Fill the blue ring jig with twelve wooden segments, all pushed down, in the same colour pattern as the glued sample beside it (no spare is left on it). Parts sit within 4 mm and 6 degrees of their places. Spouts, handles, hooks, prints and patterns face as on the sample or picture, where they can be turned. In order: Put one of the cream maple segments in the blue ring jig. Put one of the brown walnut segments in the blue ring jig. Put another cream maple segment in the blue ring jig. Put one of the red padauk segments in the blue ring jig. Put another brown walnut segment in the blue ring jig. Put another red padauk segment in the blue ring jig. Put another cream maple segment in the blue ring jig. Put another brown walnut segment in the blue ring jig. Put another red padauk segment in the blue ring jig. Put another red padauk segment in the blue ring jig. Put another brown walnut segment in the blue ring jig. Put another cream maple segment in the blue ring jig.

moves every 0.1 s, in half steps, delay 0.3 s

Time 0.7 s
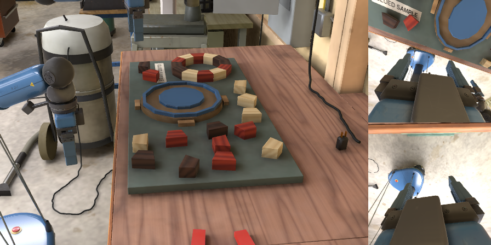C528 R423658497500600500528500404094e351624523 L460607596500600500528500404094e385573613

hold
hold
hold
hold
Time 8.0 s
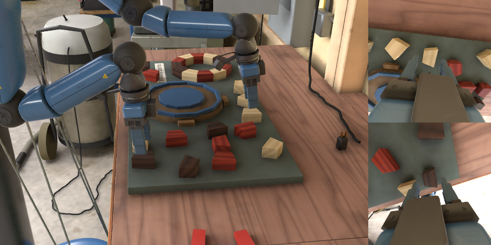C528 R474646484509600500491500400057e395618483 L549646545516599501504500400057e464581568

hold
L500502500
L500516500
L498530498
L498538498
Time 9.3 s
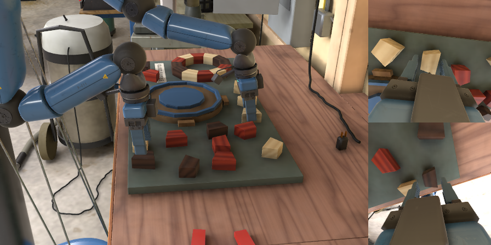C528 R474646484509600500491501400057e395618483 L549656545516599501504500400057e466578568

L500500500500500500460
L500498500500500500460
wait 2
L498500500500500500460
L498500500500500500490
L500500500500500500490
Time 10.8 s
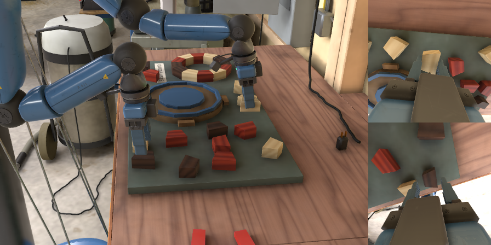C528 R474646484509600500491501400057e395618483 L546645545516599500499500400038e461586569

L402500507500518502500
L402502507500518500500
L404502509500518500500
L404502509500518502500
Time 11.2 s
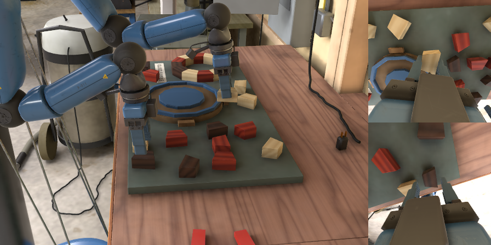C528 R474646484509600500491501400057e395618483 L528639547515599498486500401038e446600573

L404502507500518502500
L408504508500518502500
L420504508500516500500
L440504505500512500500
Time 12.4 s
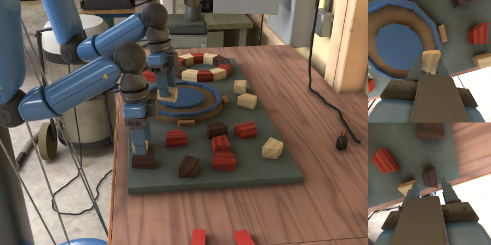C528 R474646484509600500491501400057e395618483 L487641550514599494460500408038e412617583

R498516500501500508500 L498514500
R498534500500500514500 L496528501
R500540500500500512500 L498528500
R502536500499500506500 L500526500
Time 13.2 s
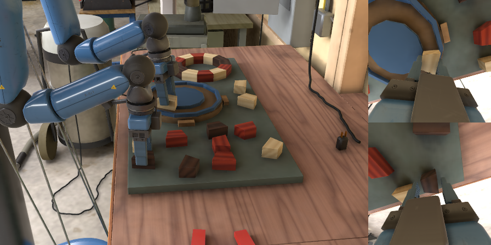C528 R474655484500600500491500400057e397619483 L487648550514599494460500408038e409617584

L498516502
L498508502
L498506502
hold
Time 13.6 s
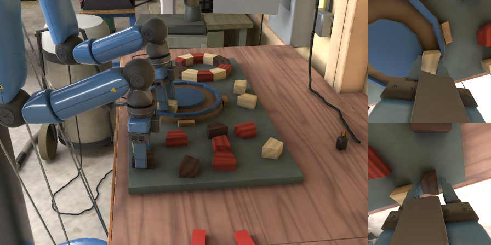C528 R473656484500600500491500400057e397618483 L487651550515599493460500408038e408617584

hold
hold
R500500500500500500460 L498506500500500502519
R502500500500500500460
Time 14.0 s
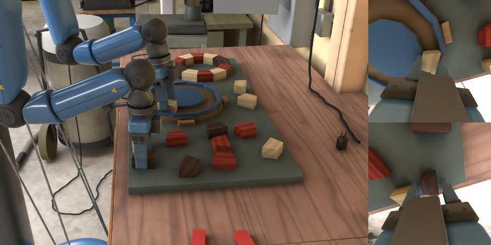C528 R474656484500600500491500400057e397619483 L487651550515599493460500408038e408618584

R502500500500500500460
hold
R500500500500500500460
R500500500500500500490
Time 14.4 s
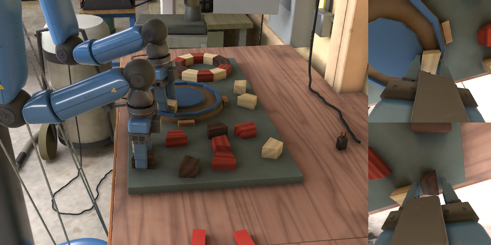C528 R474656484500600500491500400055e397619483 L486652550514599494460500408052e408618584

R500496500500500498490 L502496502
R500476502499500496490 L505476503502504500500
R499454504501502492500 L509456506502510500500
R500440510503510485500 L526458520502522500500
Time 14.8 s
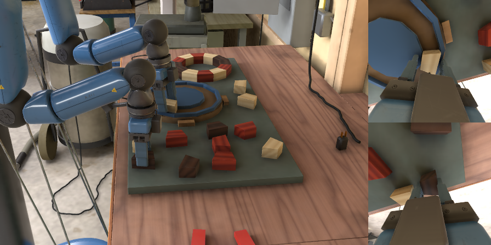C528 R474656484500600500491500400038e397619483 L486652550514599494460500408057e408618584

R500438522505518481500 L543472535506532501500
R501452549507522484500 L554486543507536503500
R503470573508524490500 L559494544507536503500
R505484584509526496500 L559498546506534501500
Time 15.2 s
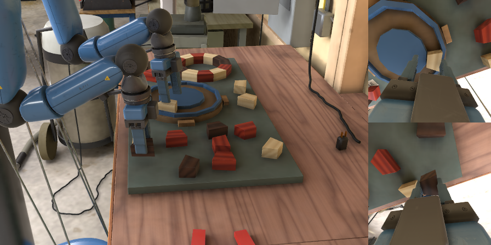C528 R474646485509600501486502401038e396618483 L491644554513599494449502414057e412617583

R506494590513526502500 L559500546506534501500
R504500591513526504500 L559500544504536501500
R504502591511526504500 L557500545504536501500
R504502591509526505500 L557498545507536503500
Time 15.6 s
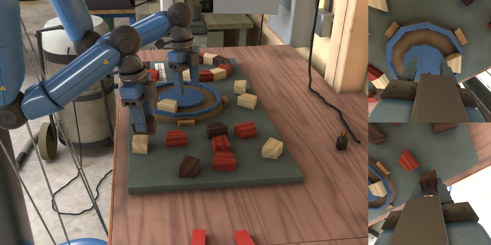C528 R475640501516599505468509406038e396618481 L503643564510599495428504431057e423614583

R504500591509526505500 L557498545507536503500
R504500593509526505500 L559500546504536501500
R504500591507526505500 L557500545504536501500
R504500591505526507500 L557498545504536501500
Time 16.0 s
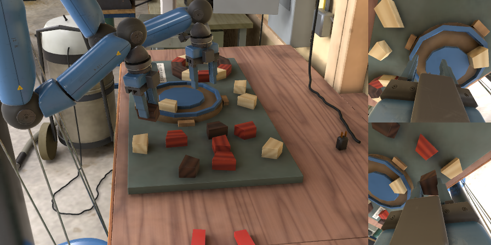C528 R475640521514599509450515415038e403619482 L516643574506600497412504453057e435609585

R504500589505526507500 L557498545502536502500
R505502586503526508500 L557500545503536504500
R504502579501524506500 L557502545503536504500
R503502560499518506500 L554506543502534502500
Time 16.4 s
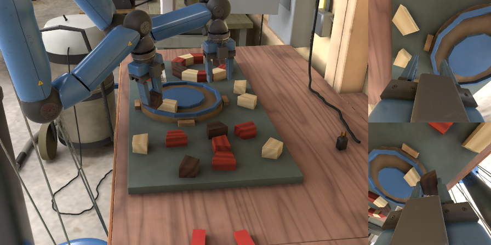C528 R476640541512599510433516427038e413619489 L529643584504600498402503480057e447602588

R501504542499512504500 L550510540502532502500
R500502524500506502500 L538510530502524502500
R500500510500504502500 L526510518502516500500
R498502502 L512508508502510500500
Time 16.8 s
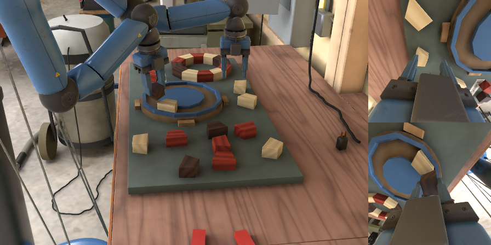C528 R477641557508599509421512439038e421616499 L541645593501600499400501507057e460590592

R498504498 L505504503
L502500502500502498500
R500502500498500500500
L500500500500500500500
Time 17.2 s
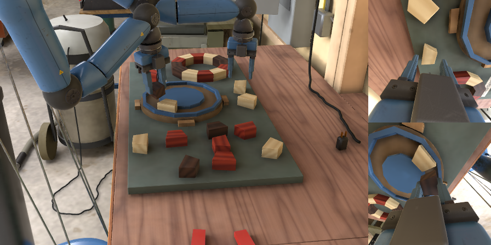C528 R477641559508599508420511441038e422616501 L546647597499600500402499518057e467582594

hold
hold
hold
hold
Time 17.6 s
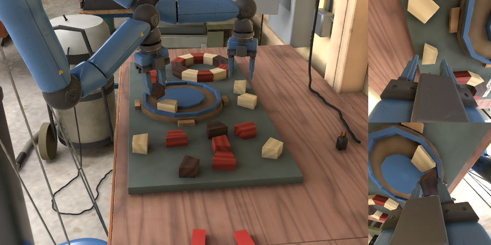C528 R477642559507599507420510441038e422616501 L547647598500600500402500519057e467581594

R500498498 L498498498
hold
hold
hold
R498510500497500505500 L498514500
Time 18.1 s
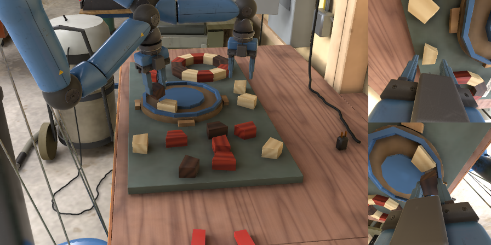C528 R477642559507599508420510441038e422616501 L547647597500600500402500519057e467582594

R498522498493500507500 L498530500500498500500
R501526496491500508500 L498536502
R505526495491500508500 L500534502
R504526497495500505500 L500526500
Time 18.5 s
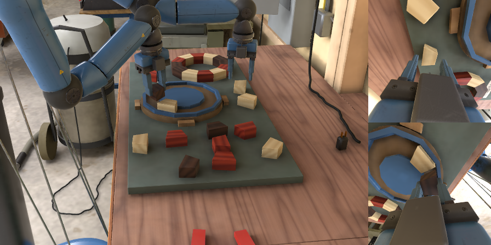C528 R477643559505600506420508441038e423616501 L546649597500600500402500518057e467582594

R500528498496498503500 L500516498
R498530498 L500506498
R498528500500500500500
R498512498
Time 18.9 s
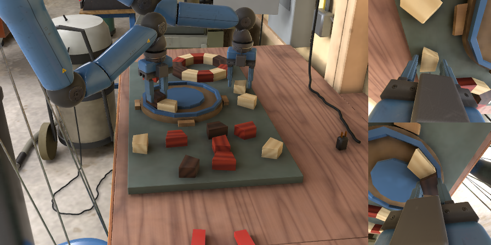C528 R478650558500600500420500440038e424615503 L546656597500600500402500518057e468579594

R498504498
R498502498
hold
hold
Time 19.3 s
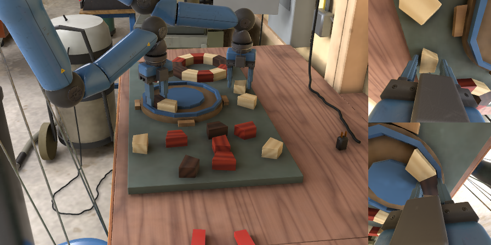C528 R477652558500600500420501441038e424615503 L546656597500600500402500518057e469579594

hold
R498502500500500500519 L498498500500500500460
L500500500500500500460
L500500500500500500460
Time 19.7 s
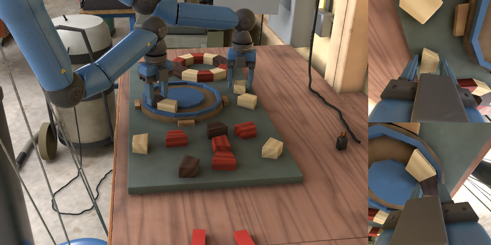C528 R477652558500600500420500441038e424615502 L546656597500600500402500518057e469579594

hold
L500500500500500500460
L500500500500500500460
hold
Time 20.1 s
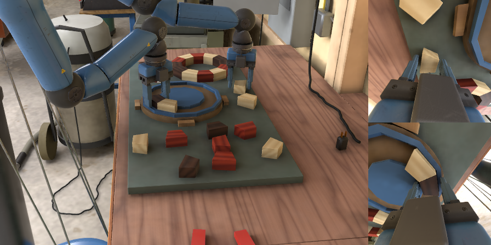C528 R477652558500600500420500441057e424615502 L546656597500600500402500518048e468579594

hold
R502488498502498498500 L500486500
R502466498505496495500 L498462500500496500500
R515456491507486493500 L496448501500486498500
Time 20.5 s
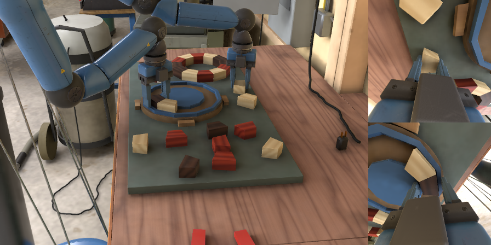C528 R477652558500600500420500441057e424615502 L546656597500600500402500518038e469579594

R535462480505474493500 L492450499500474498500
R553476468501466494500 L485458497500468500500
R563490464497464496500 L477464496500464500500
R565498464496464501500 L471472497500464498500
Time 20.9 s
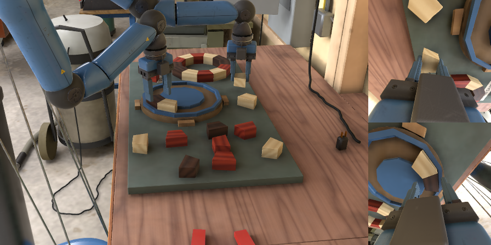C528 R480645557504600504425506434057e424615502 L546648598501600500401501510038e466583594

R565500464494464501500 L463480496500464498500
R565498464494464501500 L457488496498464500500
R563498464494464503500 L455494496498464500500
R561498465495462505500 L455498496500464498500
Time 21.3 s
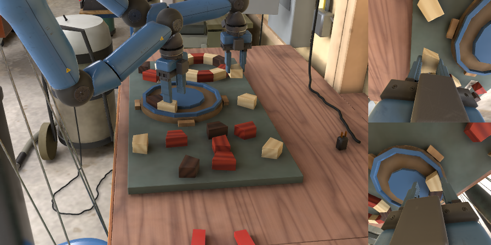C528 R494643549504600504445505416057e430614502 L540641597502600500401502483038e461589593

R563500464497462505500 L454500494500464498500
R565500464498464502500 L456502494498464500500
R564498462498464500500 L456502494498464500500
R564498462500462498500 L456500494498464498500
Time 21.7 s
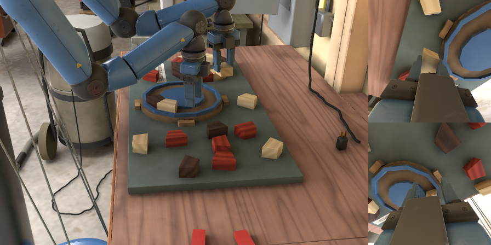C528 R508643541500600501471501404057e440610503 L530640596504600500410504456038e452598593

R565498464500462498500 L454500494500464498500
R563500464500464498500 L454500494498464498500
R563500464500464500500 L455500496498464498500
R563504464500464500500 L457502496498466498500
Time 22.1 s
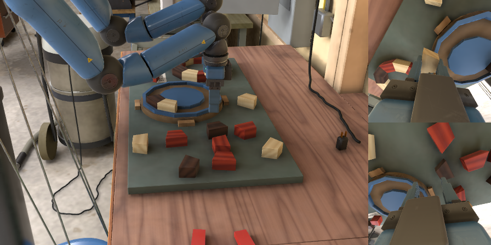C528 R522643533499600500499500400057e450605503 L521640594505600500426504433038e443604592

R561508467500464498500 L459502495498468498500
R550512471500470498500 L465502496498472498500
R535512480500478500500 L473502497500478498500
R520510488500486500500 L483502497500486500500
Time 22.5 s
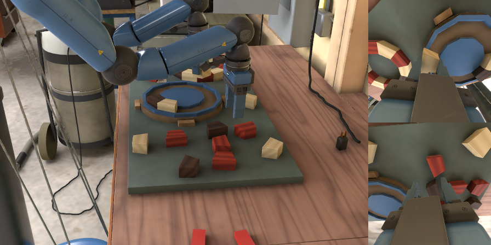C528 R538644524500600500530500405057e462597501 L510640593507600500449503414038e431611591

R509504494500492498500 L492502499500494500500
R502502498 L496502501500498500500
L498504500498498502500
R500500500 L500504500
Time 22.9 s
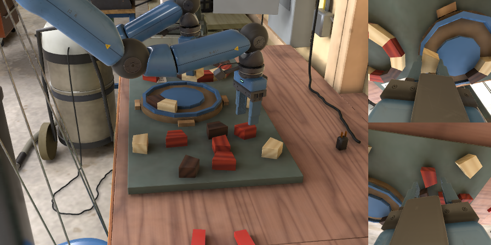C528 R543646521500600500542500409057e467594500 L506641593508600500459504409038e427612591

hold
hold
hold
R500514502 L498512500501500506500
